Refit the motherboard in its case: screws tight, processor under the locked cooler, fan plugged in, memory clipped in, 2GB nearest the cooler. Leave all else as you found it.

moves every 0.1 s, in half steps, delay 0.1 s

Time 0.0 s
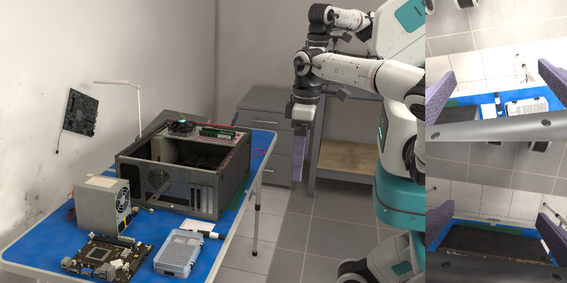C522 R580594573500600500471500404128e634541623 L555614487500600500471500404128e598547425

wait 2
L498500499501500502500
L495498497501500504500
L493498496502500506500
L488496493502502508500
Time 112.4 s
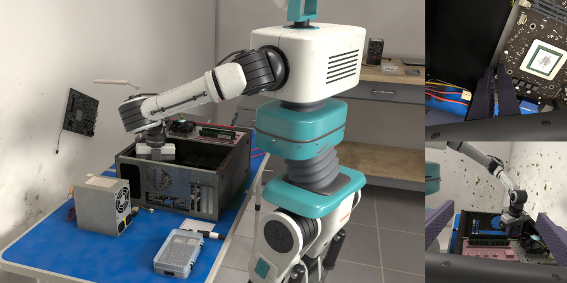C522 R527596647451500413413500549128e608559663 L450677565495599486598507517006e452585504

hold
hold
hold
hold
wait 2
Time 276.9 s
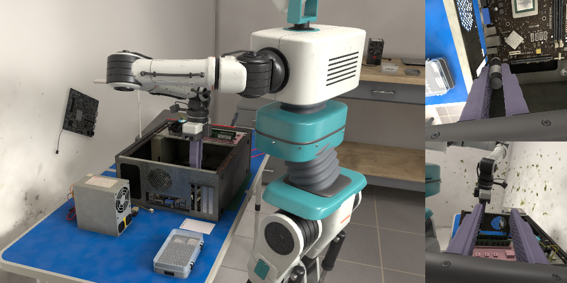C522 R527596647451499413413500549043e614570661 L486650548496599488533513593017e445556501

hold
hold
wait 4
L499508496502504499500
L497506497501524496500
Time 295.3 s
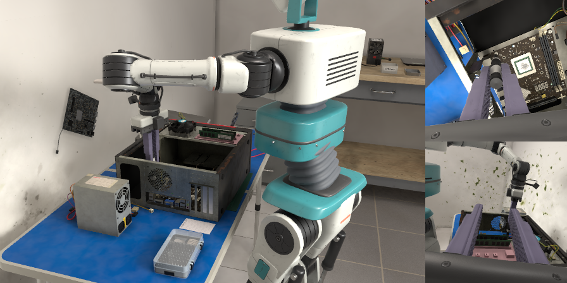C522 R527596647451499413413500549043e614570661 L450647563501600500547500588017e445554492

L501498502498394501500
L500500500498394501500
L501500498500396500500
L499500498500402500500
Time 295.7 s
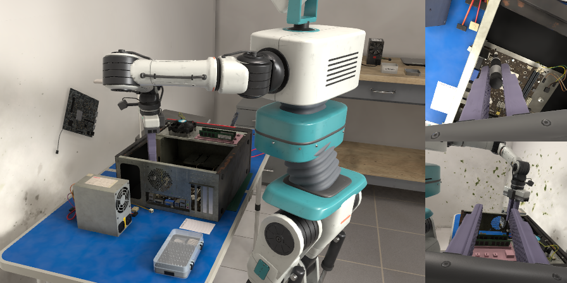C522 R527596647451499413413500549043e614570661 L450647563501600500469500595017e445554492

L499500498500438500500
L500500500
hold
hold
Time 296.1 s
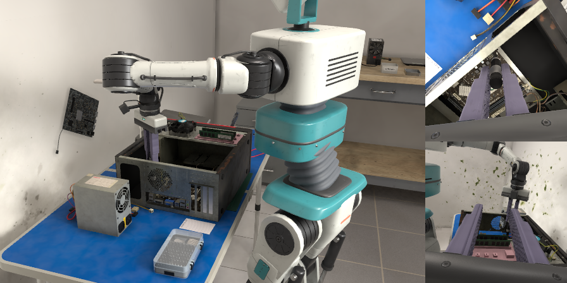C522 R527596647451499413413500549043e614570661 L450647563501600500436500577017e445555491

L500502500
L500504500
L500506500
L500504500
L500502500
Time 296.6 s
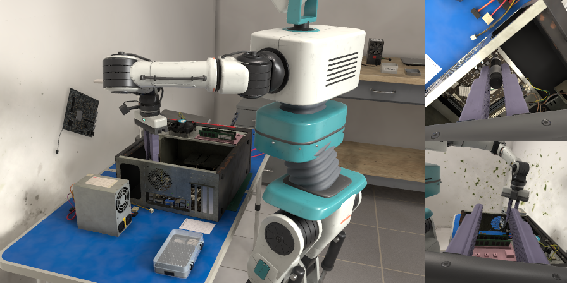C522 R527596647451499413413500549043e614570661 L450648563501600500437500577017e445556492

hold
hold
L500502500
L500504500500506500500e500496506
L500502500500544500500e501492502
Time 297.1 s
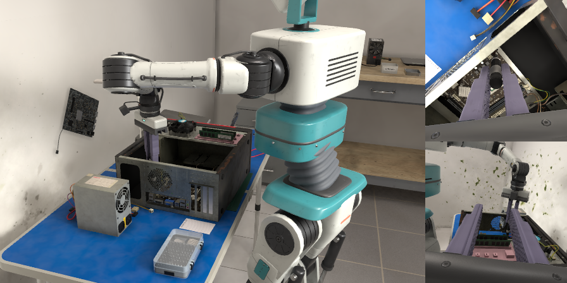C522 R527596647451499413413500549043e614570661 L450648563500600500437500578017e445556492

L500502500500584500500
L500502500500602500500
L500502500500606500500
L501502502500606500500e499496504
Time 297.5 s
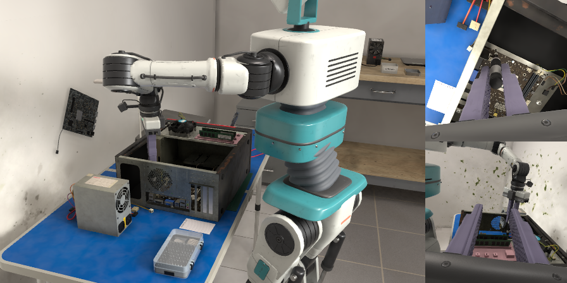C522 R527596647451499413413500549043e614570661 L450649563500600500485500599017e445555493

L502502501500604500500
L501502498502604499500
L501502498502606499500
L502502499500606500500e501496504
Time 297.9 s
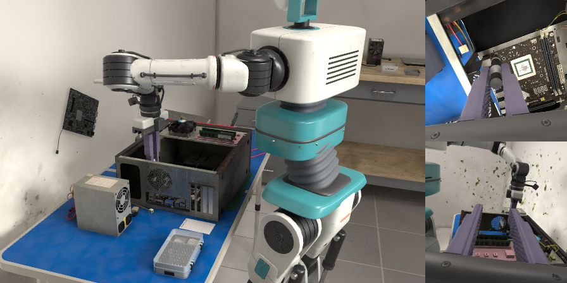C522 R527596647451499413413500549043e614569661 L450649563500600500560500580017e445555493

L498502501499606498500
L500502500499604498500
L502502499500604500500
L502502499500606500500e500492500
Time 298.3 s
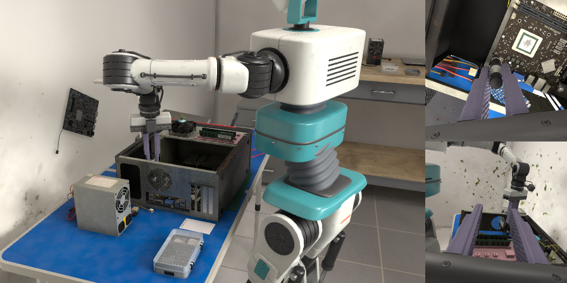C522 R527596647451499413413500549043e614570661 L450649563501600500599499512017e445555493

L502502499500606500500
L502502499500606500500
L501502498500606500500
L498502499499604498500
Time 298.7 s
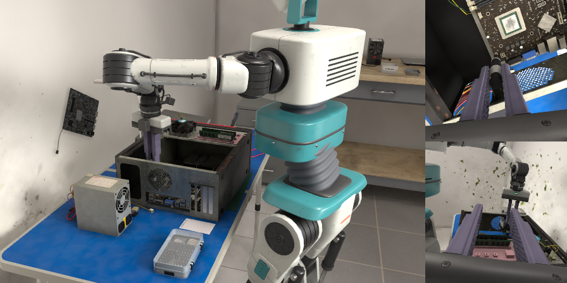C522 R527596647451499413413500549043e614570661 L451649563500600500577500437017e445554493

L498502499499604498500e500498506
L499502498500606500500
L502502499501606502500
L500500500500604500500
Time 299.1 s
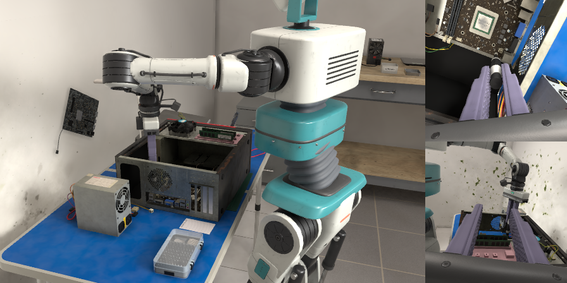C522 R527596647451499413413500549043e614569661 L450649563501600500508500400017e445554493

L499500498500604500500e501496502
L498502501500606500500
L498500501500598500500
L498500501500560500500
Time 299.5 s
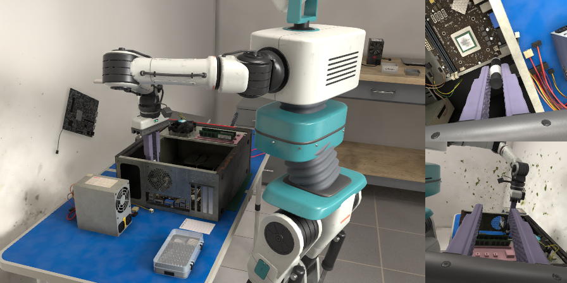C522 R527596647451499413413500549043e614570661 L450649563501600500434501425017e445553493

L502502499501522502500
hold
L500500500
hold
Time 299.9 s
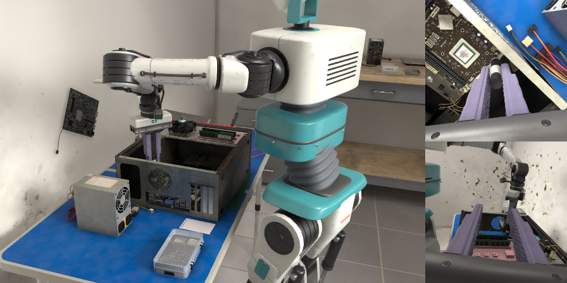C522 R527596647451499413413500549043e614570661 L451649563500600500416500445017e445554493

hold
hold
hold
L500494500
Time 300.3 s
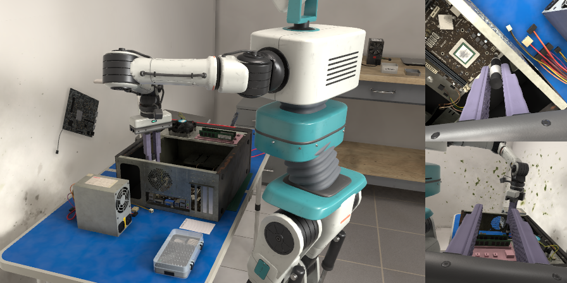C522 R527596647451499413413500549043e614570661 L450649563500600500416500445017e445554493

L500490500500492500500
L500492500500456500500
L500496500500416500500e501492502
L501498502500398500500
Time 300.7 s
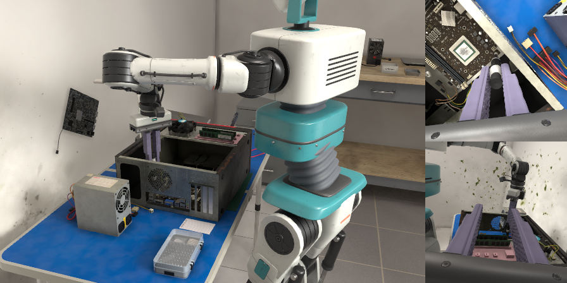C522 R527596647451499413413500549043e614570661 L450647562500600500425500434017e445553492

L502498501500396500500
L500500500500394500500
L500502500500394500500
L501500502500396500500e500496500
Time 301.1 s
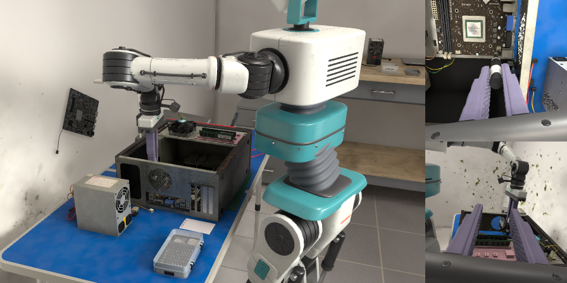C522 R527596647451499413413500549043e614570661 L451647563500600500494500400017e445553493

L501500502500396500500
L500500500500394500500
L500500500500394500500
L500500500500394500500e500498500
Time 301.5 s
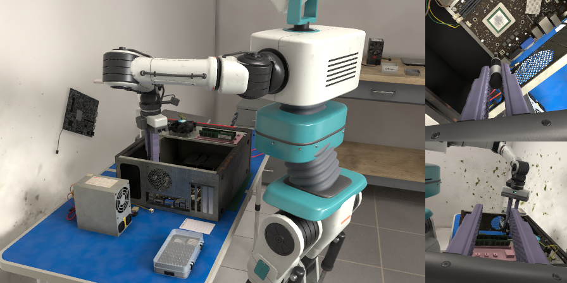C522 R527596647451499413413500549043e614570661 L451647563500600500568500427017e445553493

L498500501500396500500
L498498501500396500500
L499500498500394500500
L500500500500394500500e500498500
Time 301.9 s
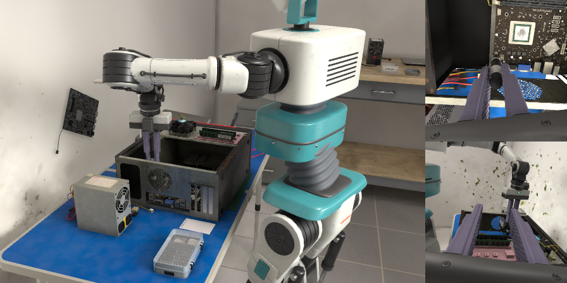C522 R527596647451499413413500549043e614570661 L450647563500600500600500498017e445553493

L500500500500396500500
L498498501500396500500
L501500502498394501500
L500500500498394501500e500498506
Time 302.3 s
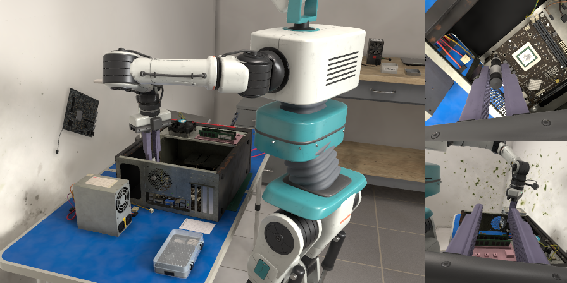C522 R527596647451499413413500549043e614570661 L450647563501600500571499570017e445554492

L499500498500394500500
L498500499500394500500
L500500500498396501500
L501498502498396501500e500498500
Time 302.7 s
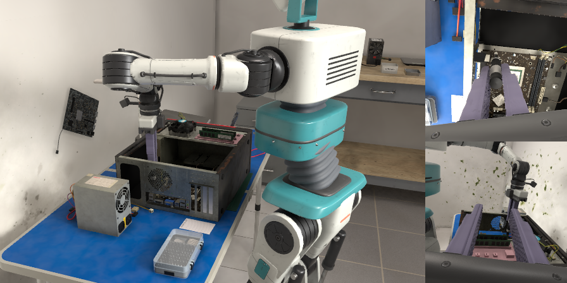C522 R527596647451499413413500549043e614569661 L450647563501600500498500600017e445554492

L500498500500402500500
L499500498500438500500
hold
L500500500
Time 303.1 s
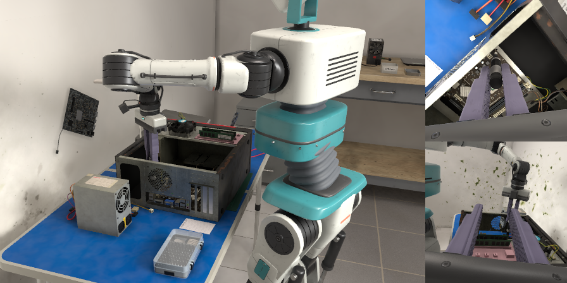C522 R527596647451499413413500549043e614570661 L450647563500600500437500578017e445554492

hold
hold
L500502500
L500504500
L502506499
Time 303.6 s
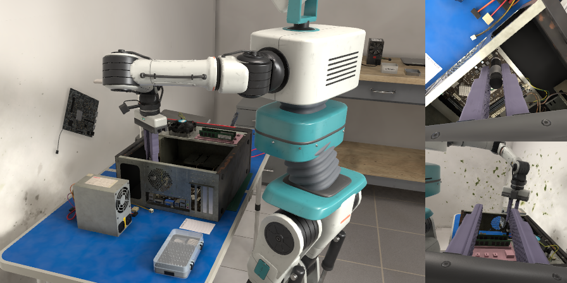C522 R527596647451499413413500549043e614570661 L450647563501600500437500577017e445554492

L500506500
L500504500
L500504500500506500500
L500502500500544500500e500496500
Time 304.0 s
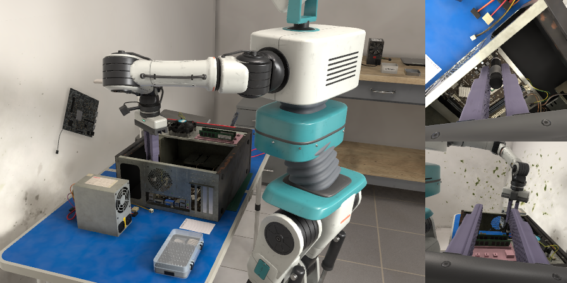C522 R527596647451499413413500549043e614570661 L450649563501600500437500577017e445555492

L501502502500584500500
L501502502500602500500
L500502500502606499500e501498502
L500502500502606499500
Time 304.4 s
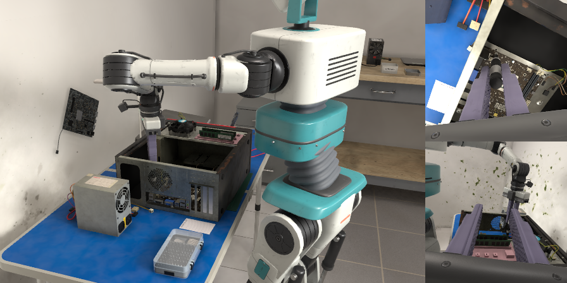C522 R527596647451499413413500549043e614570661 L450649563500600499484501599017e445555493

L499502498502604499500
L502502501500604500500
L502502501500606500500e500494506
L502502499500606500500
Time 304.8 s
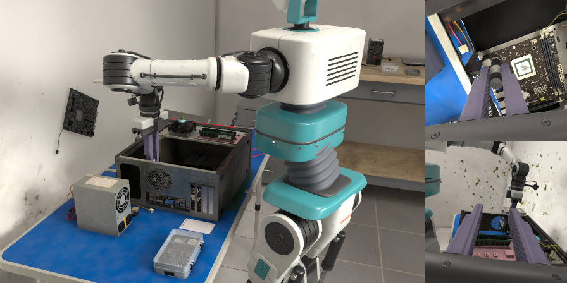C522 R527596647451499413413500549043e614570661 L450649563500600500560500580017e445555493

L499502498501604498500
L500502500499604498500
L502502499500606500500
L502500499500606500500e501496502
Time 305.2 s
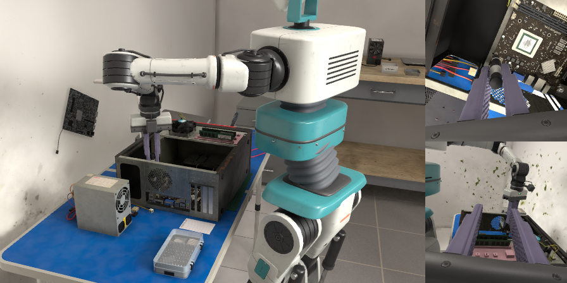C522 R527596647451499413413500549043e614569661 L450649563500600500599500513017e445554493

L500500500499606498500
L498502501499606498500
L502502499500604500500
L500500500500604500500e500494500
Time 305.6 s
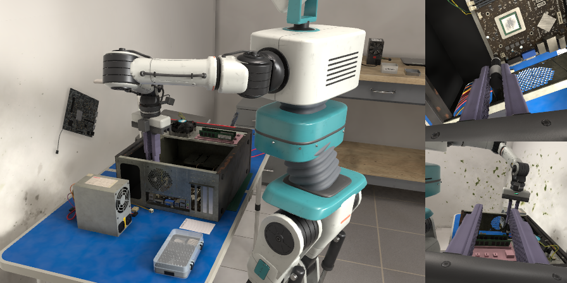C522 R527596647451499413413500549043e614570661 L450649563501600500577499437017e445554493

L500500500500606500500
L500502500500606500500
L500502500500606500500
L499500498500606500500e501492502
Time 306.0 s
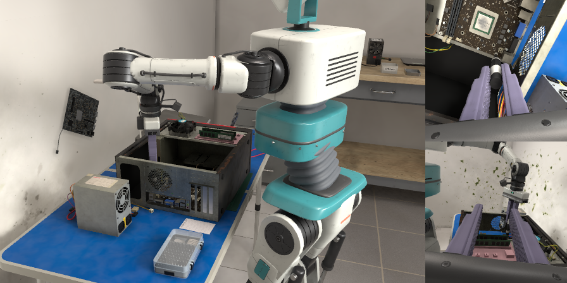C522 R527596647451499413413500549043e614570661 L451649563500600500508500400017e445554493

L499500496502604499500
L499500498500604500500
L500500500500598500500
L501502502498562501500
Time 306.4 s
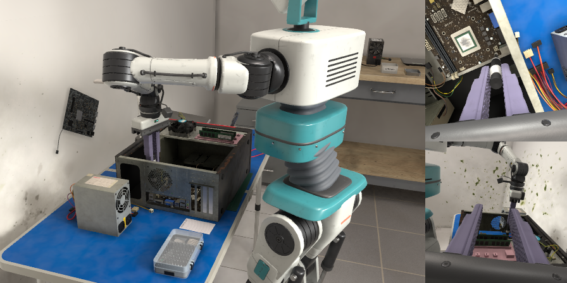C522 R527596647451499413413500549043e614570661 L451649562500600501434501424017e445553493

hold
hold
hold
L500494500
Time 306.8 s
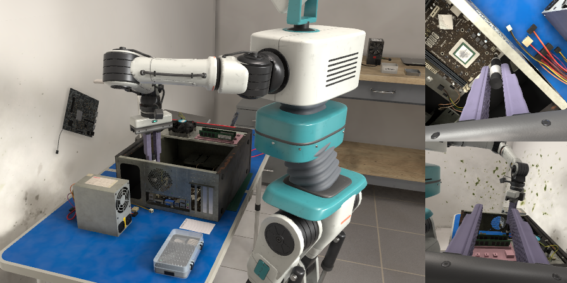C522 R527596647451499413413500549043e614570661 L451649563500600500417500445017e445553494

L500488500500494500500
L500490500500456500500
L500496500500416500500e500494500
L500500500500398500500
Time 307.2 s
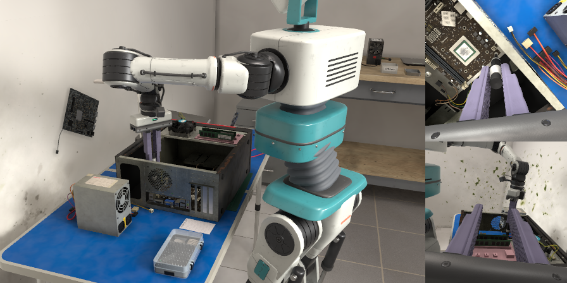C522 R527596647451499413413500549043e614570661 L451647563500600500425500434017e445553493

L499500502500396500500
L500500500500394500500
L500500500500394500500e500500500
L500500500500396500500
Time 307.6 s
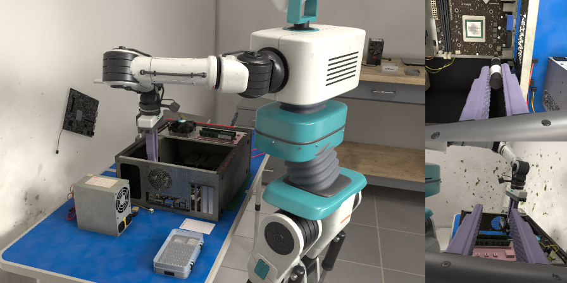C522 R527596647451499413413500549043e614570661 L450647563500600500495500400017e445553493

L499500502500396500500
L500500500500394500500e501496502
L500498500500394500500
L500498500500396500500
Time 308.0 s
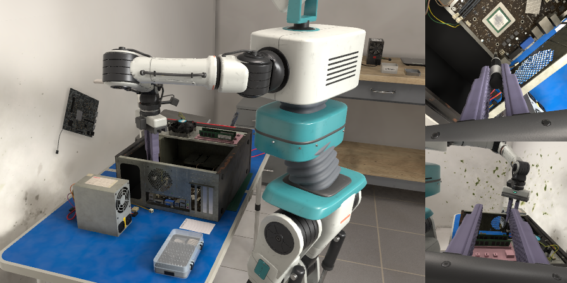C522 R527596647451499413413500549043e614570661 L450647563501600500568499427017e445552493

L502500499501394502500
L499500498501394502500
L500500500500396500500e500500500
L498500501499396498500
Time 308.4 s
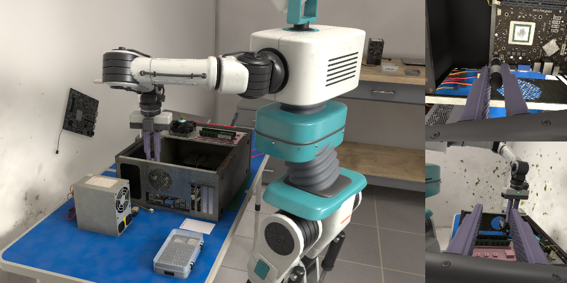C522 R527596647451499413413500549043e614570661 L451647563500600500600500498017e445553492

L500500500500394500500
L501500502498394501500e500494500
L500500500500394500500
L499498498500394500500
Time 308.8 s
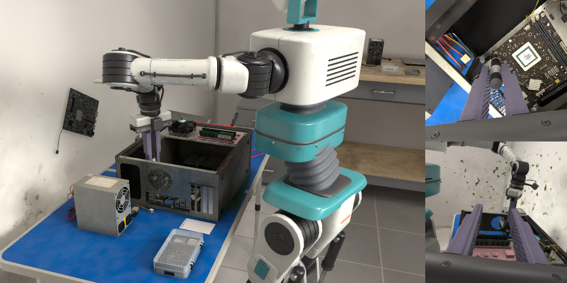C522 R527596647451499413413500549043e614570661 L450647563500600500571500570017e445553493

L498498501498396501500
L501500502498396501500
L500502500500402500500e500494500
L499500498500440500500
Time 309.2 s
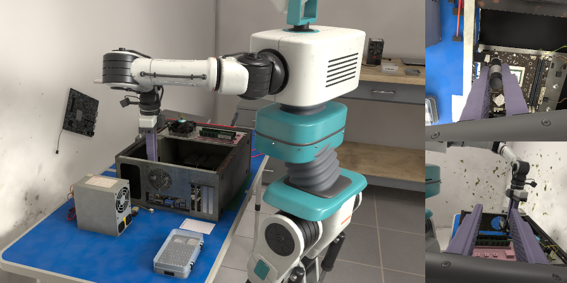C522 R527596647451499413413500549043e614570661 L450647563500600500499500600017e445554493

L500498500500478500500
hold
L500500500
hold
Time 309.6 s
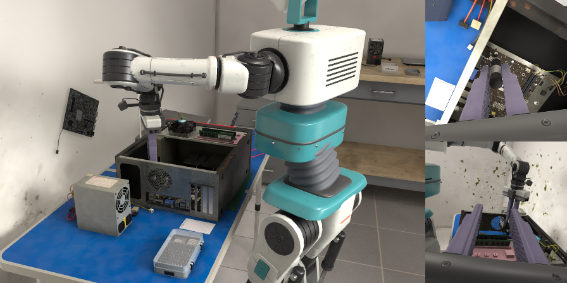C522 R527596647451499413413500549043e614570661 L450647563500600500471500596017e445553493

L500502500
L500506500
L500506500
L500506500
L500504500
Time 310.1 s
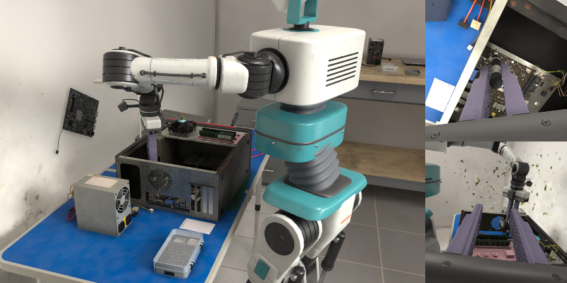C522 R527596647451499413413500549043e614570661 L450648563500600500472500596017e445553493

L500504500500508500500
L500502500500546500500
L500502500500584500500
L500502500500602500500
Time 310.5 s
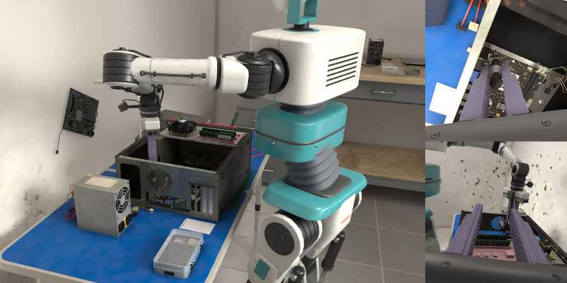C522 R527596647451499413413500549043e614570661 L450649563500600500486500599017e445553493

L502502499500604500500
L502502499500604500500e500496500
L500502500499606498500
L500502500499606498500
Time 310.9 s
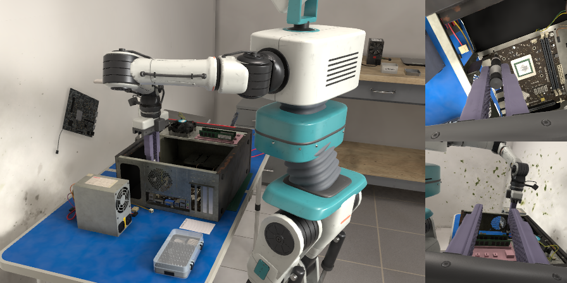C522 R527596647451499413413500549043e614570661 L450649563500600500560500580017e445554493

L501502498502604499500
L501502498502606499500e501496496
L502502499500606500500
L502502501498606501500
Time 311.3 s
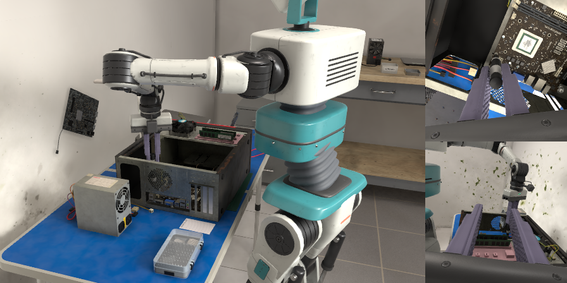C522 R527596647451499413413500549043e614570661 L450649563500600501599500512017e445553493

L498502499499606498500
L499502498499604498500e500494500
L499502498500604500500
L499502498500606500500
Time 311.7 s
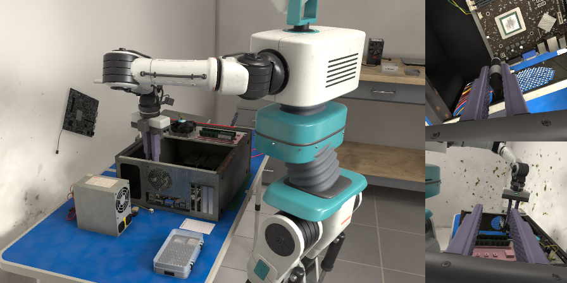C522 R527596647451499413413500549043e614570661 L450649563501600500578500437017e445553493

L499502498500606500500
L499502498500606500500e500498506
L501502502498606501500
L501502502498604501500
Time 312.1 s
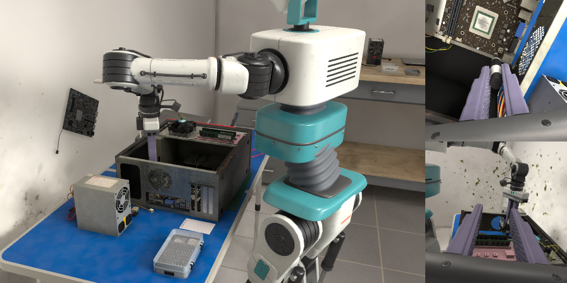C522 R527596647451499413413500549043e614570661 L450649563501600501508501400017e445553493

L500500500500604500500
L499500498502606499500e501494496
L499502498502598499500
L498500501500560500500
